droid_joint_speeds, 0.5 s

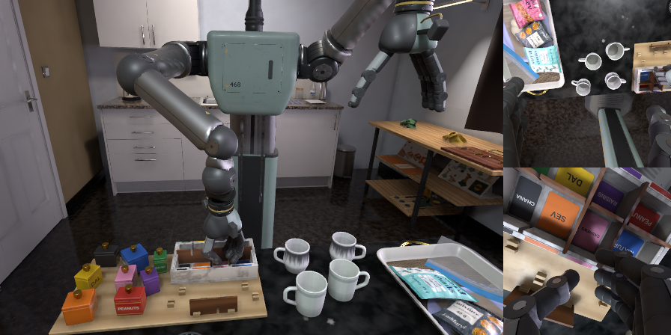R joints 86 9 -116 75 -64 8 27, 528 -47 843, -11 1 -99, -65 76 8, 15, tips 0 -18 145, 23 18 146, 0 15 146, -23 15 147. L joints 144 28 -140 85 -78 47 -139, 568 292 1255, 0 0 -100, 0 -100 0, 126, tips 0 76 145, 23 -74 147, 0 -74 147, -23 -74 147. Torso joints 805. Base. Camera 1136 39 1322, -93 -3 -35, -4 100 2

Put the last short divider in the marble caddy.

[0.02, -0.38, -0.38, -0.86, 0.11, 0.52, -1.92, 0.88, 0.000, 0.000, 0.000, 0.000, -0.003, 0.003, 0.000, 0.000, 0.000, 0.000, 0.000, 0.000, 0.00, 0.00, 0.00, 0.00, 0.00, 0.00, 0.00, 0.00, 0.000, 0.000, 0.000, 0.000, 0.000, 0.000, 0.000, 0.000, 0.000, 0.000, 0.000, 0.000, 0.000, 0.000, 0.000, 0.000]
